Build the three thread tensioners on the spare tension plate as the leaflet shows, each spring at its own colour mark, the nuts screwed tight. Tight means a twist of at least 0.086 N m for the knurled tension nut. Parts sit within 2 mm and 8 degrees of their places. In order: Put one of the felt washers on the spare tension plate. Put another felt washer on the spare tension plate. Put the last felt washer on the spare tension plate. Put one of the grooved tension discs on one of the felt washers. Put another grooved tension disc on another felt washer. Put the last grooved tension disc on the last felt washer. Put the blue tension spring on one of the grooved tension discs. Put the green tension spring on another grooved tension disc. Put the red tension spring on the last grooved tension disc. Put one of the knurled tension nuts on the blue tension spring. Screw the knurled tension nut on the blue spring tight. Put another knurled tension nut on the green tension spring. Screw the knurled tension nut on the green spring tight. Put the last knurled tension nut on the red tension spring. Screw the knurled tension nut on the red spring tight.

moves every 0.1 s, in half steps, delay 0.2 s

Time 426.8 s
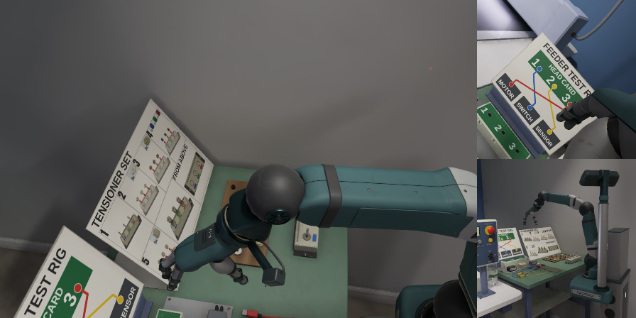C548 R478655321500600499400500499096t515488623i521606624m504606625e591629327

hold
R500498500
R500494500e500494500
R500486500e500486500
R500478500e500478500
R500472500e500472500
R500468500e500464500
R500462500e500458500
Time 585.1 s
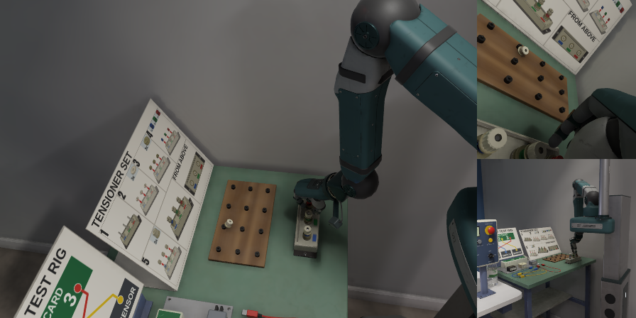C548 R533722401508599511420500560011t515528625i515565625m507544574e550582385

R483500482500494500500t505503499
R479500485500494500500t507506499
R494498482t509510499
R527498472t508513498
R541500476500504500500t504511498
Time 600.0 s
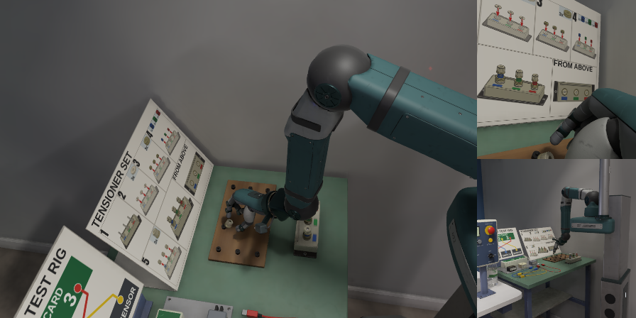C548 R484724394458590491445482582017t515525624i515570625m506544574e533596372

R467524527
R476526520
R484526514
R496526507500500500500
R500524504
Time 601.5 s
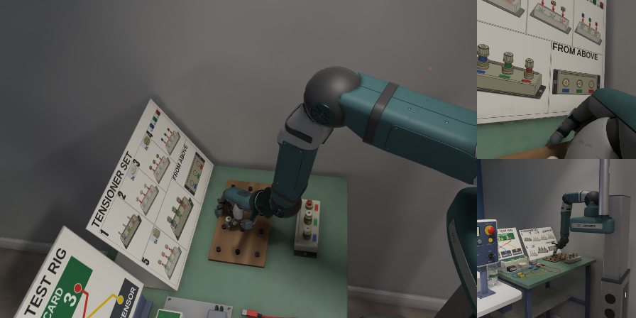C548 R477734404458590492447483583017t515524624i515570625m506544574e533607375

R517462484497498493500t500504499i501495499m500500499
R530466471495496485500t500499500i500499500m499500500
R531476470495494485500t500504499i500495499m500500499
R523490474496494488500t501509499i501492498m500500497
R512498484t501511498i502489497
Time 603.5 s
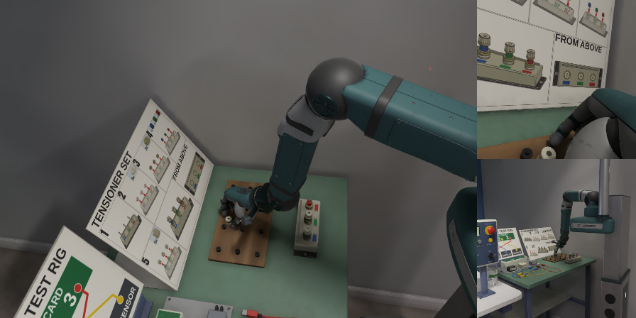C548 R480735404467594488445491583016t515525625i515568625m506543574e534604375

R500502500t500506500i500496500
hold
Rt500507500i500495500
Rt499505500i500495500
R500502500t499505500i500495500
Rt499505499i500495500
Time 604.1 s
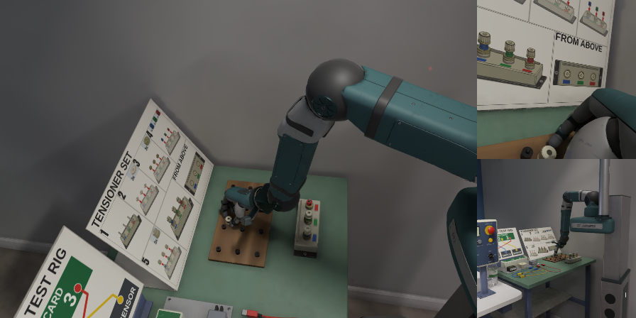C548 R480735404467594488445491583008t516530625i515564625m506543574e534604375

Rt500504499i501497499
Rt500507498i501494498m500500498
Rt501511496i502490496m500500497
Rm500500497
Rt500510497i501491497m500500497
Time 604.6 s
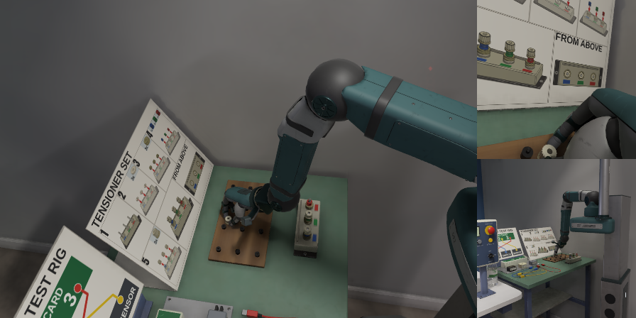C548 R480735404467594488445491583004t516533625i516561625m506544574e534604376

Rt500506499i500495499m500500497
Rt500505499i500496499m500500497
Ri501495499m500500497
hold
R502492501
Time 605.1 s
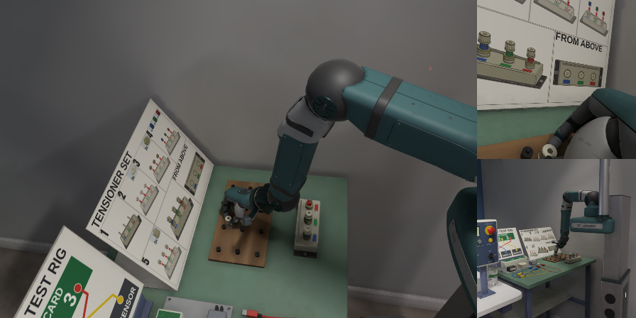C548 R480735404467594488445491583004t516534625i515562625m507544569e534604376

R504476500
R518458502500502500500
R534446502500504500500
R556440504500508500500
R576442507500512500500t500506498i500493498
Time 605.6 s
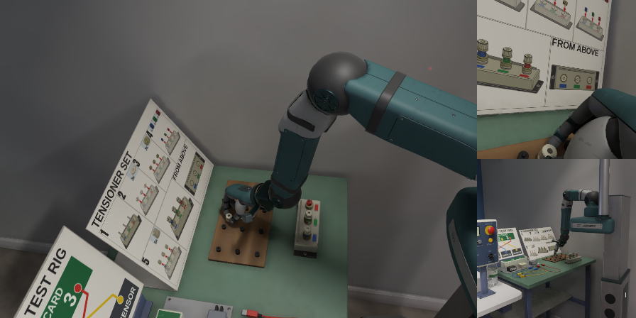C548 R481731404467594489445491583004t516534625i516562626m507544567e535600376

R592450508498514499500t501507498i501492498m500500499
R601458508498516499500t500508498i501491498m500501498
R605468509500518500500t501510497m500501497
R608476508500518500500t501511497i502490497
R610486509500520500500m500500498
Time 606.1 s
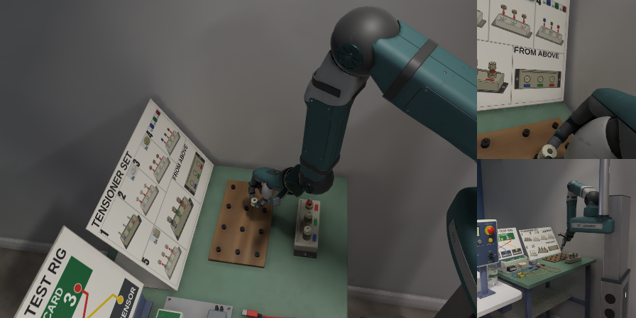C548 R501717406466594492454491589004t516534624i515561626m507544566e543584379

R607494510498520499500
R595504510498520499500
R577512508501516498500
R555518506501512498500
R531520503t501509497i501491497
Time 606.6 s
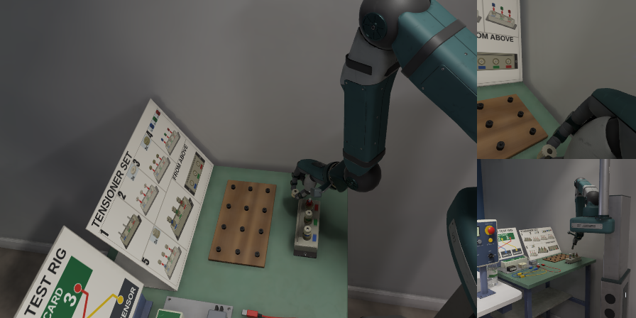C548 R528713408465594498471491595004t516534624i516561626m507545563e554580388

R515518502500504500500t501506498i500494498
Rt501505499i500496499m500500501
Rm500500502
Rm500500503
hold
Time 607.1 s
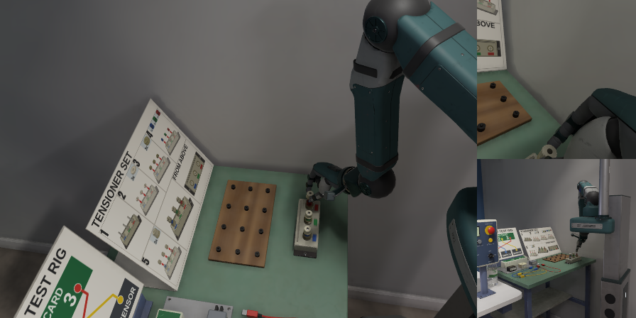C548 R536717409465594500476491597005t516533624i515561625m507545563e557584392

R501502498
R502504497
R502506497
R501508498
R500510500
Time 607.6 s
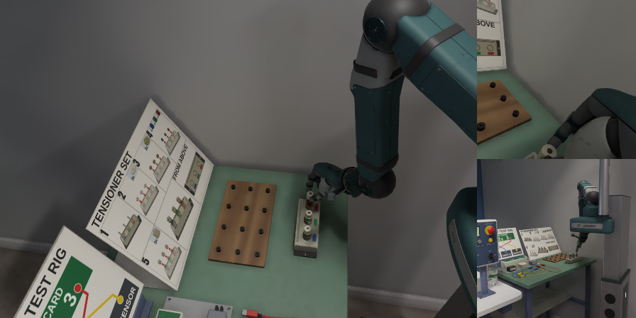C548 R536718409465594500476491597005t516533625i515562626m507545566e557585393

R500512500
R500510500
hold
R500504500
R500504500
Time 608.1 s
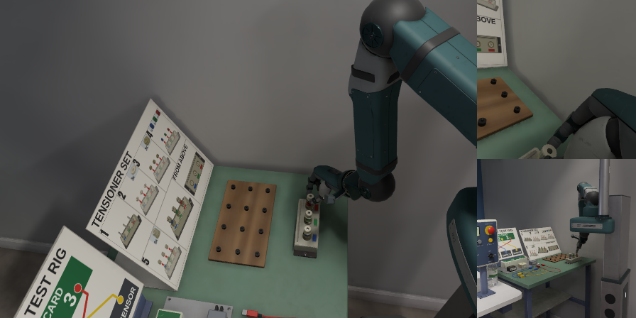C548 R536720409465594500476491597005t516533625i515562626m507545566e556588393

R500504500
Ri501494498
Rt500505498m500499501
hold
Ri501495499
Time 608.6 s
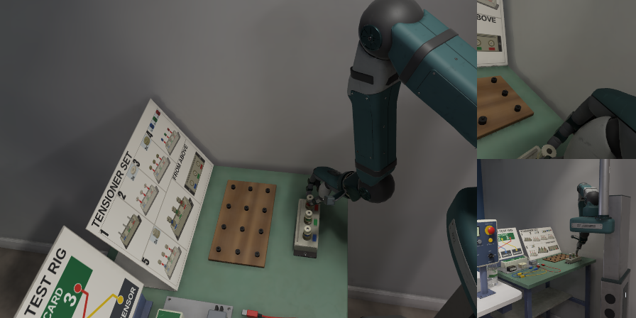C548 R536721409465594500476491597005t516533625i516561625m507544567e556589394

R500500500t500503499i500498499
Rt500500501i499500500m500501499
Rt500498500i500502500
Rt500496500i500504500
Ri500504500
Rt500496500m500499502
Rt500498500m500498504
Rt499499500m500499505
Rt499500500m499500505
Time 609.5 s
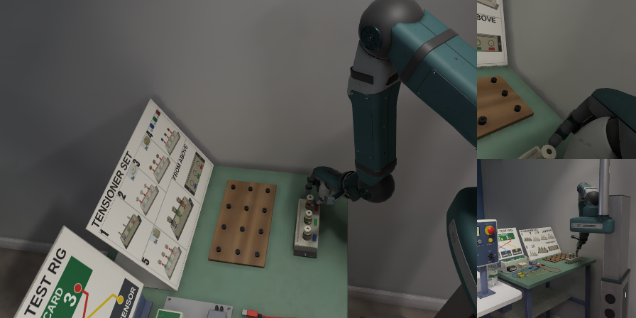C548 R536721409465594500476491597012t516528625i515566625m507544567e556589394

hold
R499500502500496496500m500500502
R498500503505488489500m500500502
R495500504506480483500
R494502501507478481500
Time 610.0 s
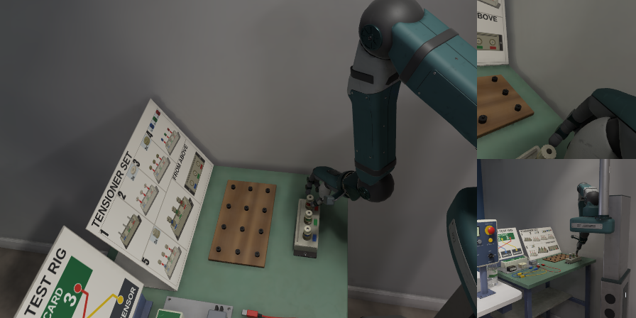C548 R536721409467594500474491596012t515527625i515566626m506543573e556588393

R496502500507478481500
R496500500507478481500
R496500500507478481500
R497502498507478481500
R497502508506478483500
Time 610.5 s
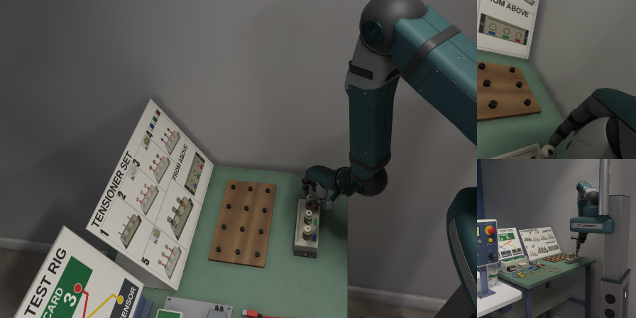C548 R536722409483599502454491588012t515527625i515566626m506543574e556585392

R496500528506482483500
R494498529506480483500t500501500
R489498507506476483500t500503499
R481500488506472483500t501505499
R478500482506470483500t502505499
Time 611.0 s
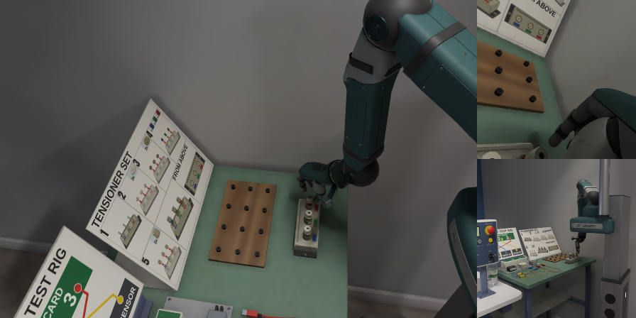C548 R535722413499600506437495577015t514524625i515566626m506543574e556583391

R477500484504474486500t505505499
R475500487501484494500t507507499
R490498482t508510499
R521498470t507513498
R538500472499504502500t504511498
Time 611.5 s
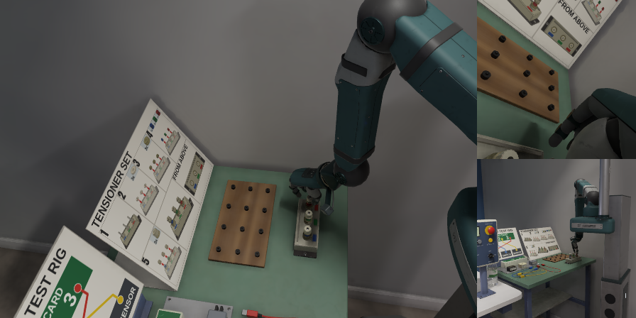C548 R531722409509599510422500563019t514521625i515566626m506543574e553581388

R530500493499506502500t500502500
R517500511500506500500t498497501
R516502517500506500500t497495501i500496499
R519502514500506500500i500495499
R524500510500506500500i499494499
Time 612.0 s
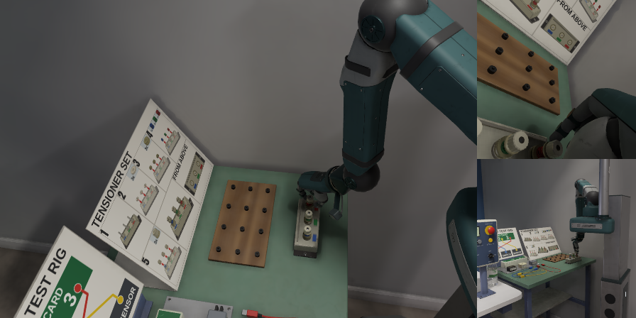C548 R537722407509599510424500565011t517531624i515570626m506543574e554581388

R508500517t499499500i499494499
R476500532i500494499
R459500531500498500500i500499500
R471500508500496500500i500501500
R484500488500494500500i500502500
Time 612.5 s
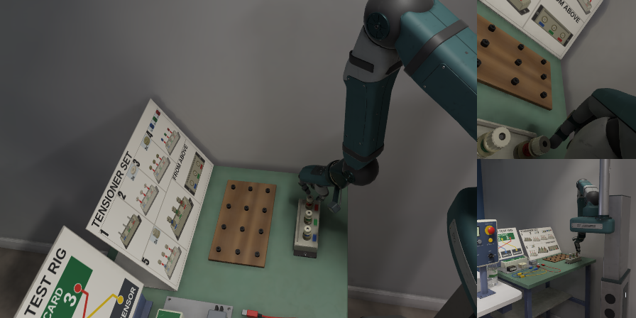C548 R536722412509599510426500568010t515528624i515564625m506543574e556581390

R486500482500494500500t502502500
R482500484500494500500t505503500
R477500488500494500500t507505500
R492498483t509509499
R522498469t508512498
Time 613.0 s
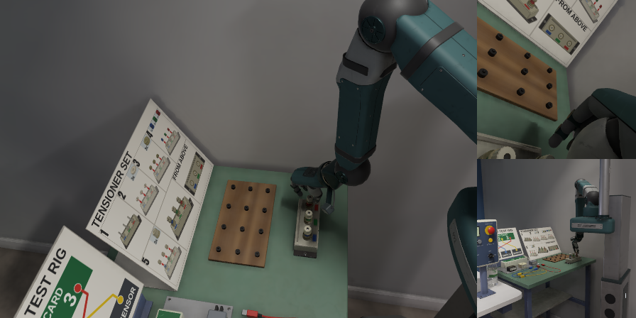C548 R532722410509599510423500564019t510520625i515565625m506543574e553581388

R538500472500504500500t504510498
R530500493500506500500t499502500
R517500511500506500500t497498500
R516502517500506500500t497497501
R521502515500506500500i500495499
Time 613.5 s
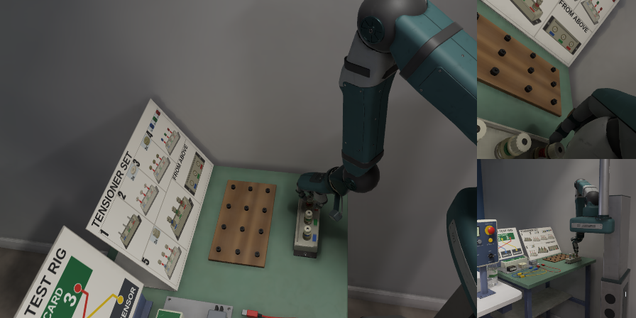C548 R536722406509599510424500565010t518531624i515570626m506543574e553581388

R526500511500508500500i500494499
R508500517i500494499
R473500533500500500500i500494500
R459500531500496500500i500499500
R471500508500494500500i500501500
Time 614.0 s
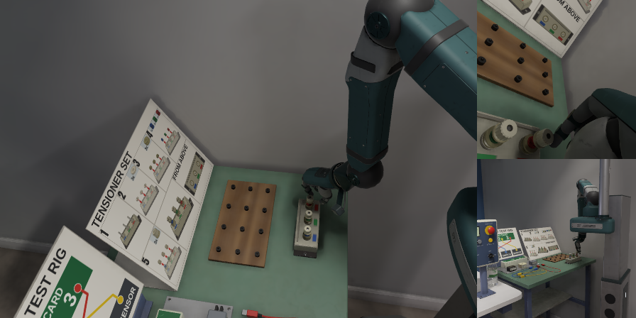C548 R539722410509599510427500568011t516528625i515564625m506543574e556581390

R484500488500494500500i500502500
R486498482500494500500
R482500484500494500500
R477500488500494500500t507505499
R492498483t508509498
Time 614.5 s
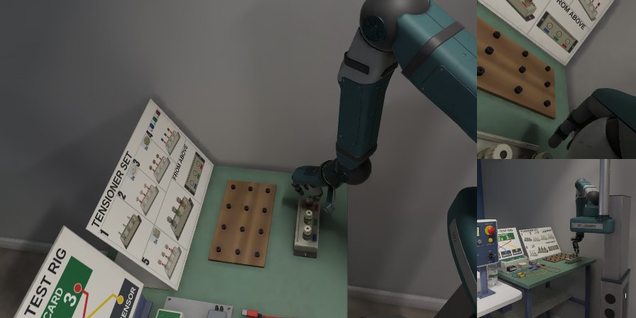C548 R533722411509599510424500565016t510523625i515565625m506543574e554581389

R522498472t508512498
R538500472500504500500t504510498
R530500493499506502500t500502500
R517500511500506500500t497498501
R517502515500506500500t497497501
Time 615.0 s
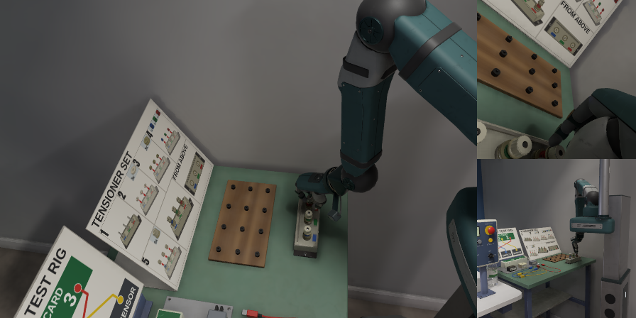C548 R536722405509599510423500564009t519531623i515568626m506543574e553581388

R520502513500506500500i500495499
R524500510500506500500
R522500507500506500500t499499500i500494499
Ri500494499
Ri500497499
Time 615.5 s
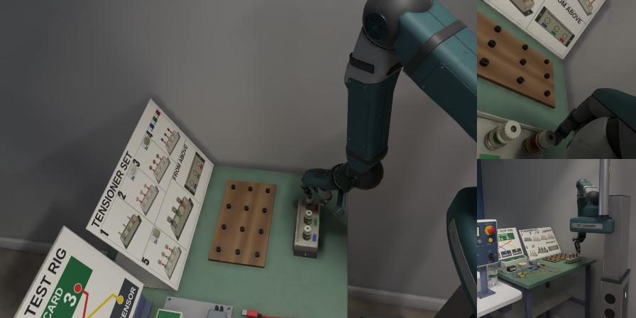C548 R540722409509599510427500568012t516529624i515567626m506543574e556581390

Ri500501500
hold
R488500511500498500500
R462500531500496500500
R456500529500496500500
R470498507500496500500
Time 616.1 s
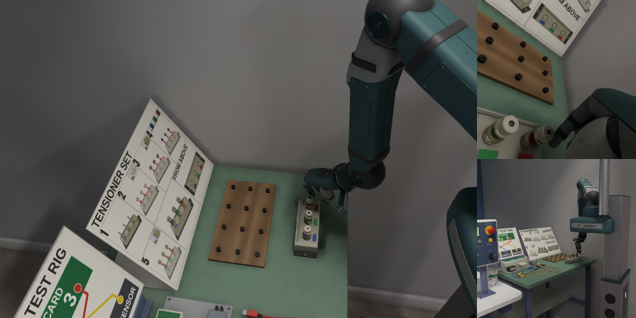C548 R540722410509599510427500568011t515528624i515565625m506543574e556582391

R484498488500494500500
R486498482500494500500t502502500
R482500484500494500500t505503500
R477500488500494500500t508505499
R493500481t510509499
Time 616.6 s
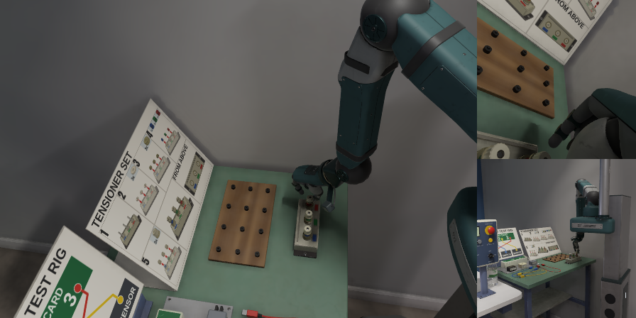C548 R533722411509599510424500565015t509524625i515565625m506543574e554581389

R522498469t509513498
R538500472500504500500t504511498
R530500493500506500500t499502500
R517500511500506500500t497497501
R516502517500506500500
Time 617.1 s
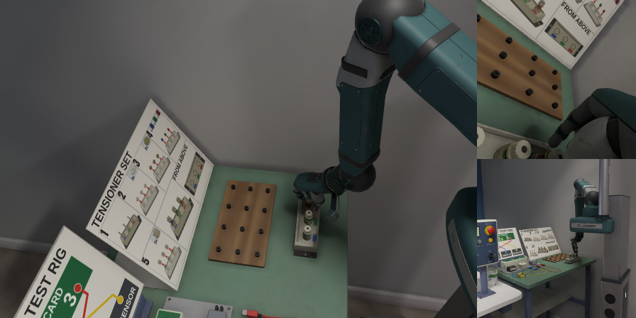C548 R535722405509599511423500563008t519531623i515565625m506543574e553581387

R521502515500506500500t498497500
R526500511500508500500i500495499
R508500517i500494499
R476500532500500500500
R459500531500496500500i500499500
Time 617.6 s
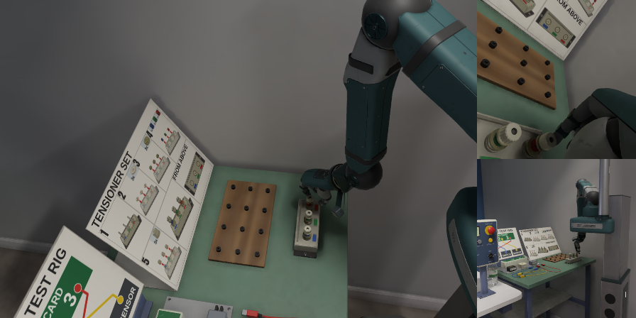C548 R539722409509599510426500568013t516528624i515568626m506543574e556581390

R470500507500494500500i500501500
R484500488500494500500
R487498483500494500500t502503500i500501500
R481498486500494500500t505504500
R477500488500494500500t506506500
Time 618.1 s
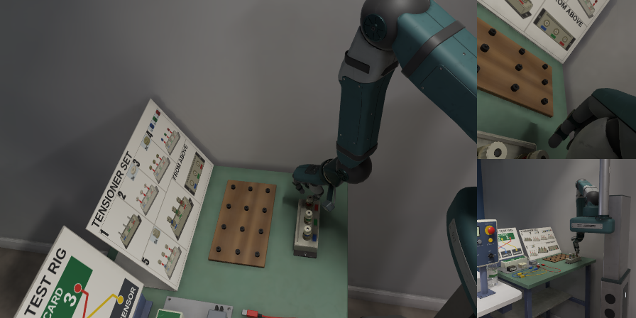C548 R534722412509599510425500566014t511525624i515565625m506543574e554581389

R492500483t508509499
R523500470t507513499
R538500472500504500500t503511498
R530500493499506502500t499502500
R517500511500506500500t497497500
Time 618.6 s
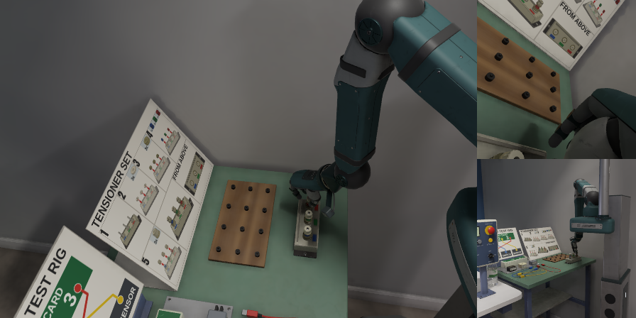C548 R533722407509599511422500563011t517528624i516565625m506543574e552581387

R516500517500506500500
R521500515500506500500i499495499
R524500510500506500500i499494499
R507500516i500494499
R474500534i501495499
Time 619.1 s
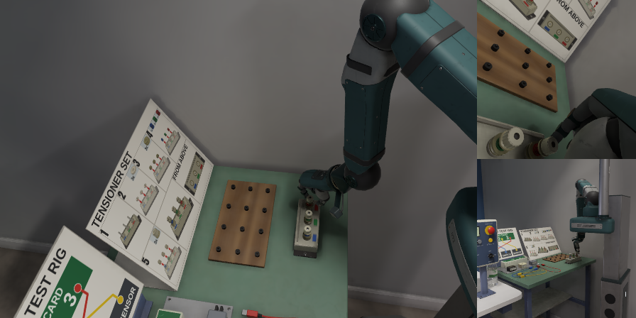C548 R538722408509599510426499567013t515529624i515569626m506543574e555581390

R461500532500496500500i500499500
R471500508i500501500
R484500488500494500500
R486498482500494500500i500501500
R482500484500494500500t505503500
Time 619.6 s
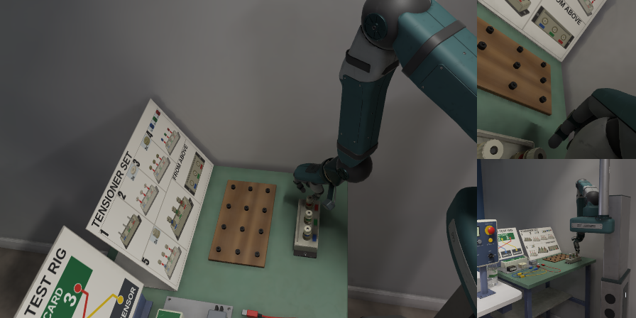C548 R534722413509599510425500567012t513526624i515564625m506543574e555581389

R477500488500494500500t507505500
R492500483t509508500
R521498470501500503500t508512499
R538500472499504502500t504510498
R530500493500506500500t499502499
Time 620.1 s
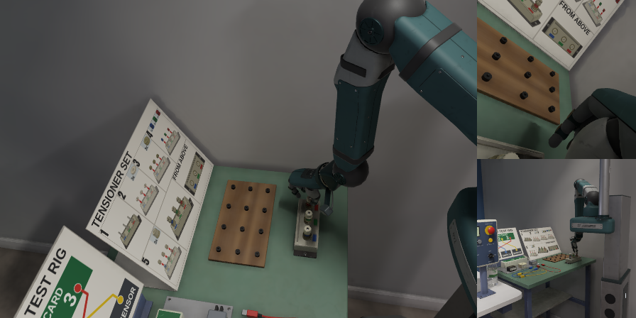C548 R531722409509599511422500563017t515522625i515565625m506543574e552581387

R517500511500506500500t497498500
R517502515500506500500i499497500
R521500515500506500500i499495500
R526500511498506499500t499499500
R520500505498506499500t499499500i500494499
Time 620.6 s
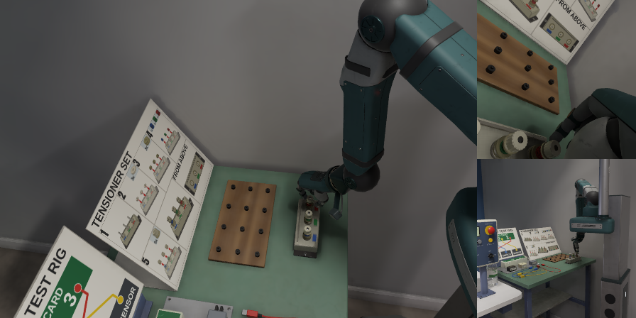C548 R537722407508599510425499566012t516529624i515570626m506543574e554581389

R510500504i501495499
R503500502i501499499
Ri500501500
hold
R486500510500498500500
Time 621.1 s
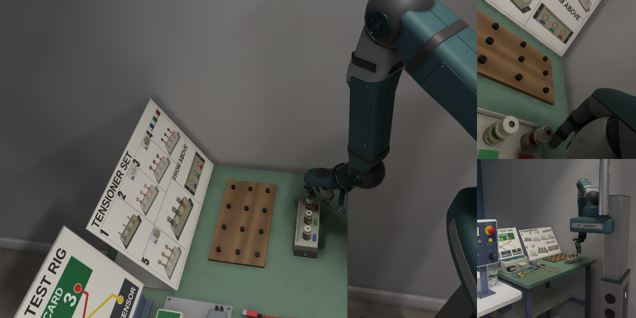C548 R541722409509599509427500569010t515528624i516564625m506543574e557581391

R462500531500496500500i500501500
R456500529500496500500
R471500508500494500500
R484498488502494501500
R486498482502494501500
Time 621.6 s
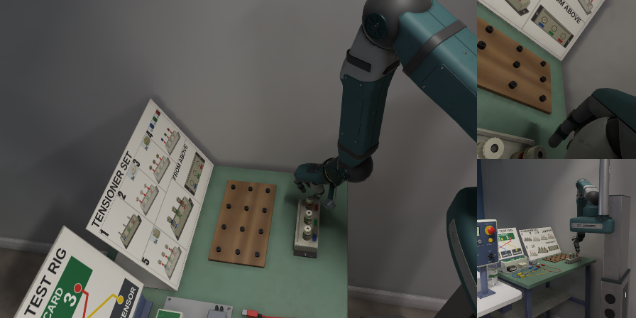C548 R535722413509599509426500567013t514527624i515565625m506543574e555581390

R482500484500494500500t505503500
R477500488500494500500t507506500
R492500483t508509499
R523500470499502502500t507512499
R538500472500504500500t504511498
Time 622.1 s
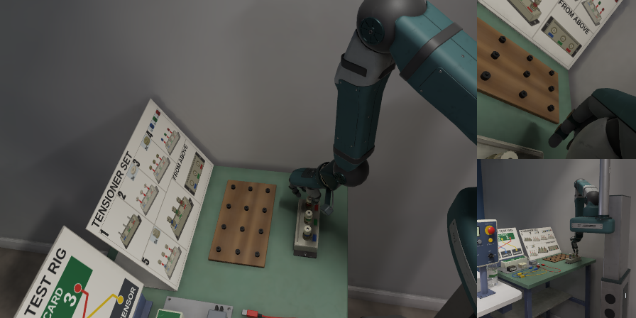C548 R531722409509599511422500563019t514520625i516566625m506543574e552581387

R530498493500504500500t500502500
R517500511500506500500t498498500
R516502517500506500500t497496500
R521500515500506500500i499495499
R526500511500508500500t499499500i500494499
